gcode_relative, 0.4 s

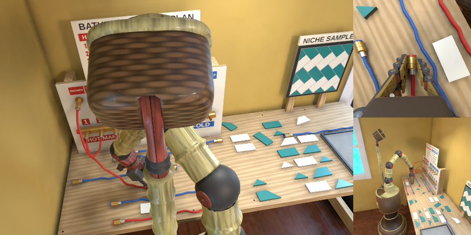R 468 97 25, -11 -38 -92, -83 55 -13, 22. Base. Camera -318 268 1057, 73 -27 -62, -37 -93 -3

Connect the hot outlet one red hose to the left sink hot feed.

G91 G1 X4.6 Y24.7 Z60.1 A0.5 B0.7 C10.4 S0.2
